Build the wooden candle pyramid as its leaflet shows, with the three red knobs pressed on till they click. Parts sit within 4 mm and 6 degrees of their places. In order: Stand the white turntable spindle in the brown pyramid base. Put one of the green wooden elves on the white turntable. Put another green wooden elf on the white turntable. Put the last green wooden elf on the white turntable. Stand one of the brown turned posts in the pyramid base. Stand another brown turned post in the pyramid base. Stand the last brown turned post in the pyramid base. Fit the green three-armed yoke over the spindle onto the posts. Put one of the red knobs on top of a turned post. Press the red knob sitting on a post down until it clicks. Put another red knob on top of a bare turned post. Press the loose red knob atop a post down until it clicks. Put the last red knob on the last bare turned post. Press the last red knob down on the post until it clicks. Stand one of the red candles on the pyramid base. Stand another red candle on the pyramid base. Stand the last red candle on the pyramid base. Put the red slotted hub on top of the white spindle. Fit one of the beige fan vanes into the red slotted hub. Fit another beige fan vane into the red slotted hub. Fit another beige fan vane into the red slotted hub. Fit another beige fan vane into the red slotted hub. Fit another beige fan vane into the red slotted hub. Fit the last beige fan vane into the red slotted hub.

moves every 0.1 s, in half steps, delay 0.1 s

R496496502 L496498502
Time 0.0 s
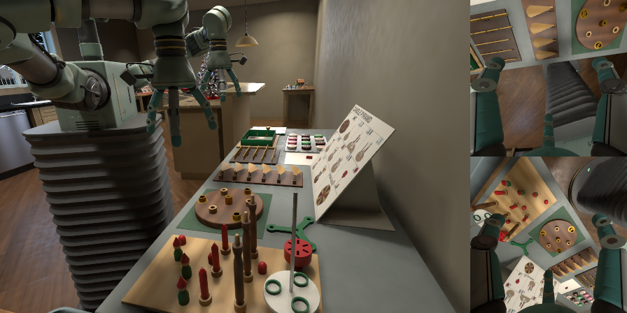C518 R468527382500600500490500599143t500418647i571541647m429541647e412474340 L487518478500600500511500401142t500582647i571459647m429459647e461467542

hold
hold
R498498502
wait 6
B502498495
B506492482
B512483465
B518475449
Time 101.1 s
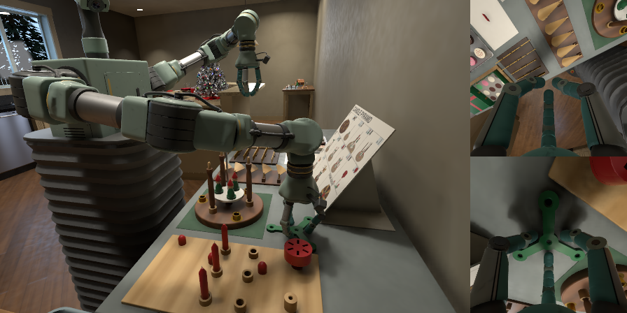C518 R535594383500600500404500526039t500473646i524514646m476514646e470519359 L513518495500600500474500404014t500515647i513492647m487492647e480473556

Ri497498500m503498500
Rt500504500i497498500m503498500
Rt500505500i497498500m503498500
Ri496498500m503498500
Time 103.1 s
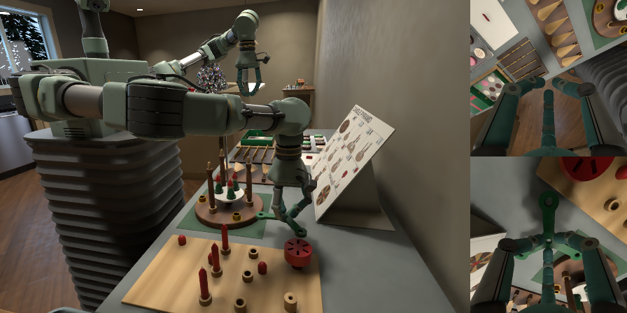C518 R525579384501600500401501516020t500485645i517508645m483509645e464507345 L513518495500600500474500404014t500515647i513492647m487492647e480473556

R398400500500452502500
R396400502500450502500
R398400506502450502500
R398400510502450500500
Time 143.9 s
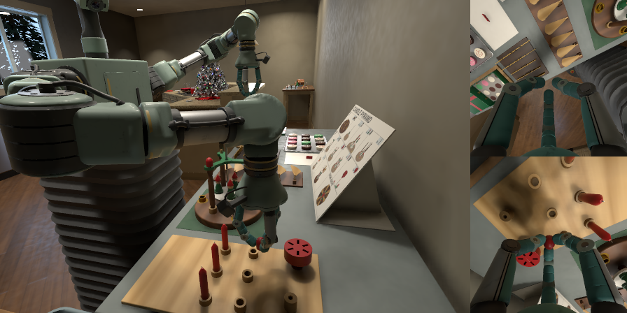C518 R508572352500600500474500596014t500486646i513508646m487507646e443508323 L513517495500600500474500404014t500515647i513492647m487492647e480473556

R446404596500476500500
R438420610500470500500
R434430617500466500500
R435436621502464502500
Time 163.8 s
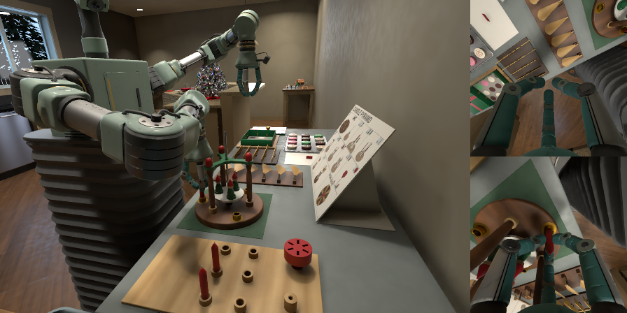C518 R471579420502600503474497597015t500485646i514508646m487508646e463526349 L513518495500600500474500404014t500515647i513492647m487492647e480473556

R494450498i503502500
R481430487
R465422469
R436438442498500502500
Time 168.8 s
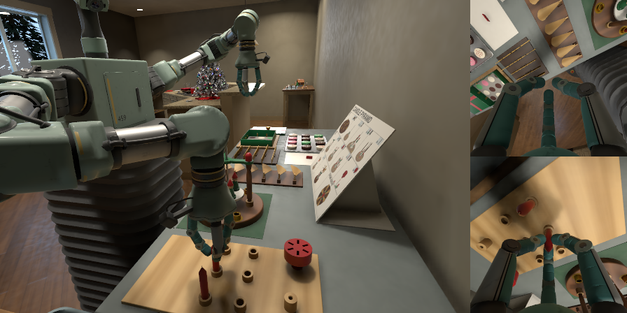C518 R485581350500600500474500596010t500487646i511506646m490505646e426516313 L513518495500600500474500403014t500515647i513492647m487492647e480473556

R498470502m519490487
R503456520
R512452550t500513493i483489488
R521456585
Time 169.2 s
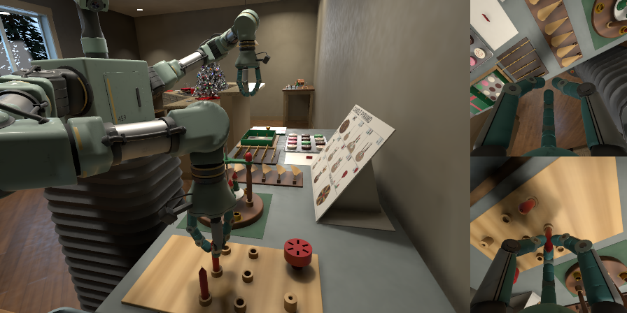C518 R486577351500600500474500596008t500488645i511506645m490505646e427514314 L513517495500600500474500403014t500515647i513492647m487492647e480473556

R530464613
R533468627
R535472633
R531476629502502500500
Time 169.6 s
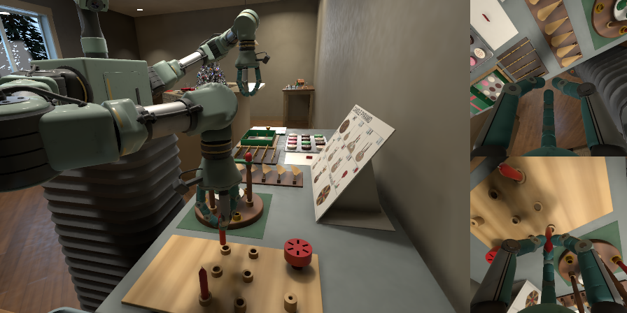C518 R490572368500600500473500596008t500487645i511506645m490505646e441513322 L513518495500600500474500403014t500515647i513492647m487492647e480473556

R529480619
R524484601
R519490583
R514494561
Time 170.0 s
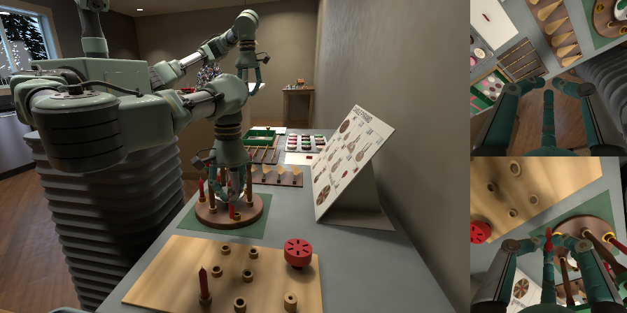C518 R495569386500600500474500597008t500487645i511506645m490505646e453513332 L513518495500600500474500404014t500515647i513492647m487492647e480473556

R510500546
R505506530
R503510516
R500512506
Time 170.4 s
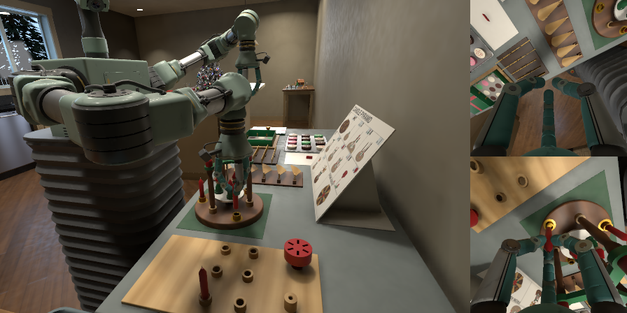C518 R497569394500600500474500597008t500487645i511506645m490505646e457514336 L513518495500600500474500404014t500515647i513492647m487492647e480473556

R498510500
R496508498
hold
hold
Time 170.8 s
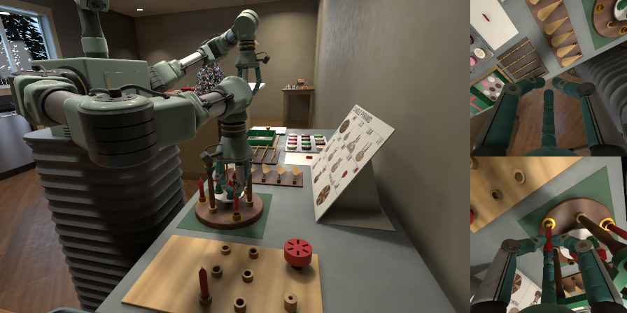C518 R497571394500600500474500597008t500487645i511506645m490505646e457515336 L513518495500600500474500404014t500515647i513492647m487492647e480473556

R498500500
R498498500
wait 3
R498500498
R498504498
R496508498
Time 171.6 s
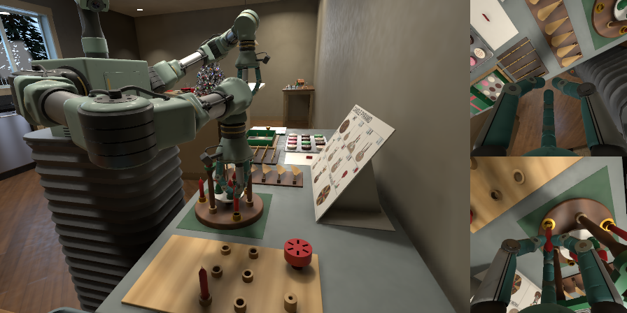C518 R497572394500600500474500597008t500487645i511506645m490505646e457516337 L513518495500600500474500403014t500515647i513492647m487492647e480473556

R496510498
R496512498
R498512498
R498512498
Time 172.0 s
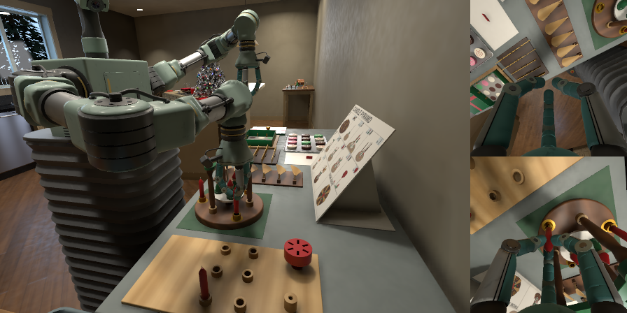C518 R497574394500600500474500597008t500487645i511506645m490505646e456517336 L513518495500600500474500403014t500515647i513492647m487492647e480473556

R498512498i484489489m519491488
R498512500
R498512500
R496514500
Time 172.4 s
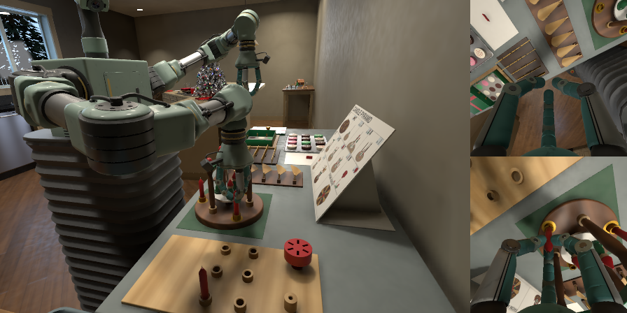C518 R497575394500600500474500597008t500488645i511506645m490506646e456518337 L513518495500600500474500404014t500515647i513492647m487492647e480473556

R496516498
R496518498
R498518498
R498516498
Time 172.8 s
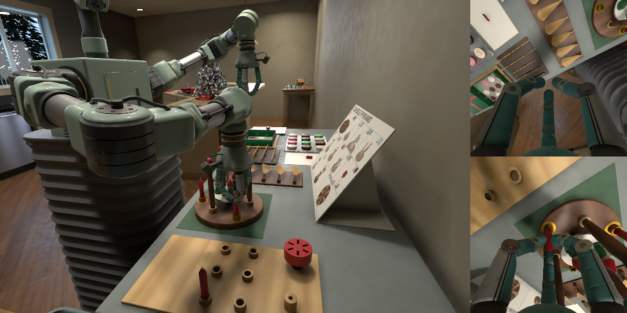C518 R497577394500600500474500597008t500488645i511506645m490506646e456519337 L513518495500600500474500403014t500515647i513492647m487492647e480473556

hold
hold
R496508500
hold
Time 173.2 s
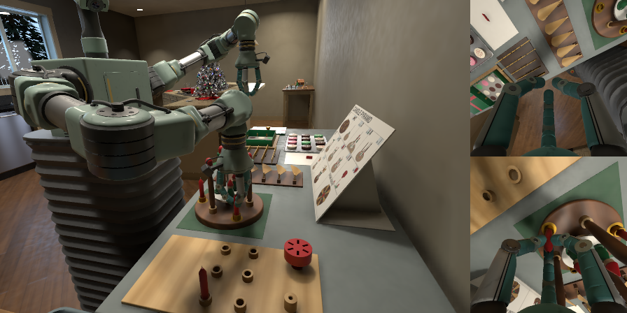C518 R497578394500600500474500597008t500488645i511506645m490506646e456520337 L513518495500600500474500403014t500515647i513492647m487492647e480473556

hold
R496506498t500507497i491494496m510495495
R496504498t500500501i499500500m500500501
R496502498t500498500i501501500m499501500
R496500498t500497500i502501500m498501500
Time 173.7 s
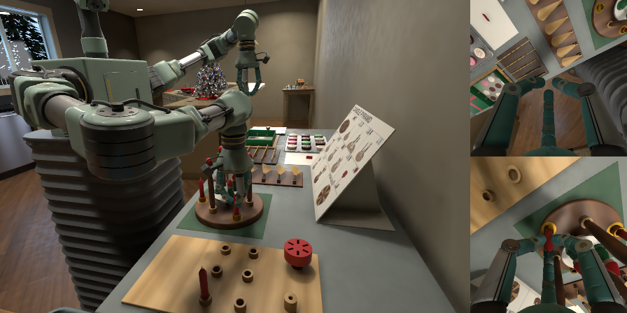C518 R497578394500600500474500597011t500486646i512506646m489507647e456520337 L513518495500600500474500403014t500515647i513492647m487492647e480473556

Rt500497499i503502499m497501499
R496490500t500496500i503502500m497502500
R496472500t500498500m497501500
R496452498t500498500i502501500m496502500
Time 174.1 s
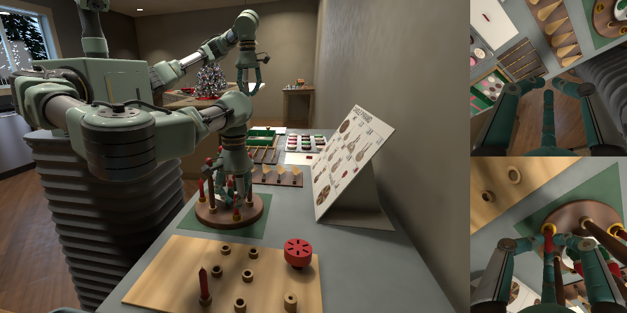C518 R497578394500600500474500597018t500482646i515508645m486508646e456519337 L513518495500600500474500404014t500515647i513492647m487492647e480473556

R493432484500498500500t500498501i502501501
R489424464500494500500i502501501m497502500
R479438433500482500500i502501501
R472460405500468500500t500499500
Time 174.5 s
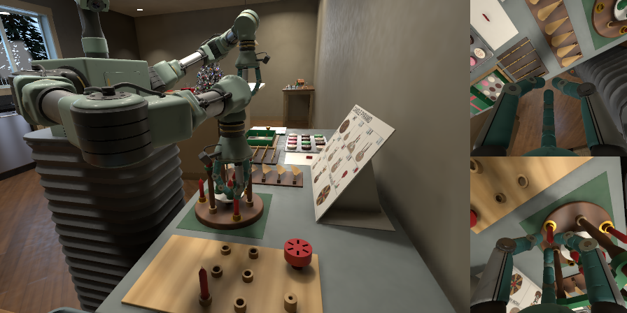C518 R496568390500600500472500596024t500480647i517509646m483510646e454512333 L513518495500600500474499404014t500515647i513492647m487492647e480473556

R466480385500456500500i501501500
R463490375500452500500
R463494373500450500500
R463496373500450500500
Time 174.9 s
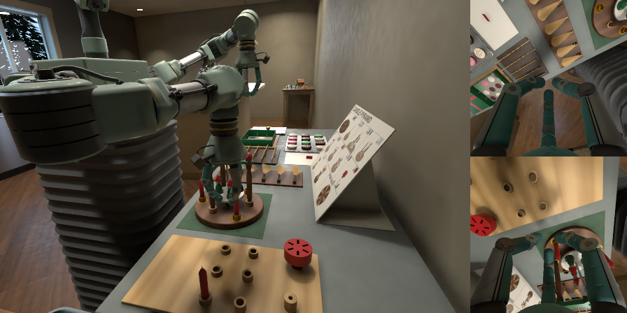C518 R491565372500600500450500586025t500480646i518510646m482510646e441508322 L513517495500600500474500404014t500515647i513492647m487492647e480473556

R463496373500448500500
R463496373500448500500
R463498373500448500500
R463500377498452500500
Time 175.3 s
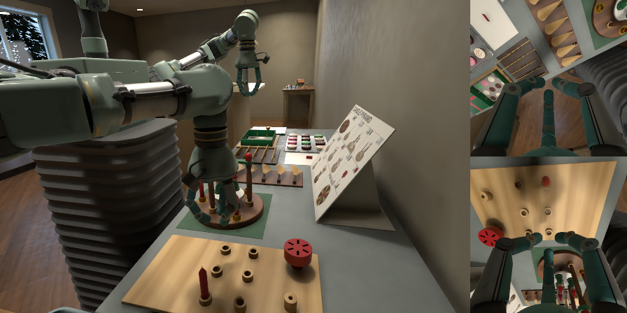C518 R486565352500600501428499569025t500480646i518510646m482510646e427505313 L513517495500600500474500403014t500515647i513492647m487492647e480473556

R468504391498464500500
R472506409
R482512439
R489516466
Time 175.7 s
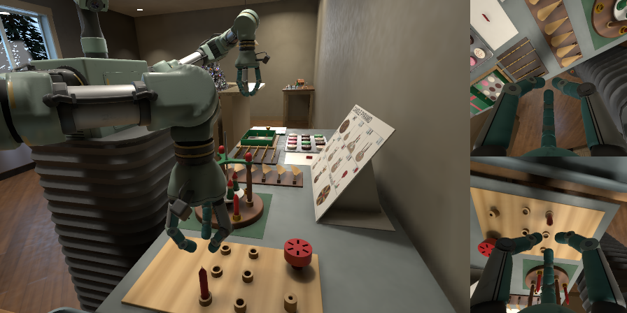C518 R482566336500600500418500557025t500480646i518510646m482510646e417504309 L513517495500600500474500403014t500515647i513492647m487492647e480473556

R494514488500498500500
hold
R498502500
hold
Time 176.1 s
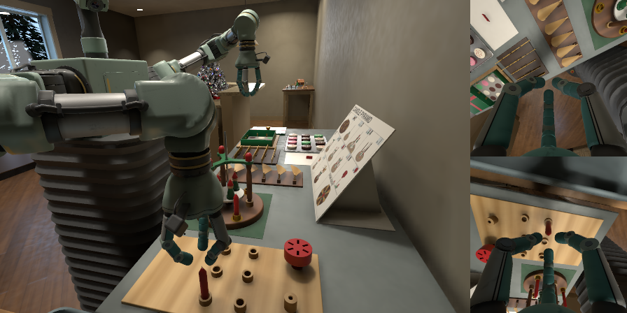C518 R481568334500600500418499557025t500480646i518510646m482510646e415505309 L513518495500600500474500403014t500515647i513492647m487492647e480473556

hold
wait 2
R498512502500502498500
R500528504
R498548502
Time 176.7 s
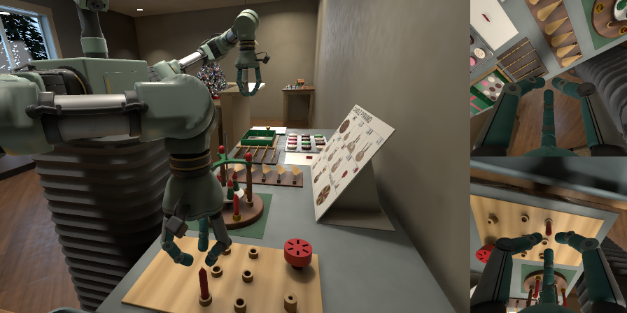C518 R481570334500600500418500557025t500480646i518510646m482510646e415506309 L513517495500600500474500404014t500515647i513492647m487492647e480473556

R498558502
R498556502
R498548502
R498530502
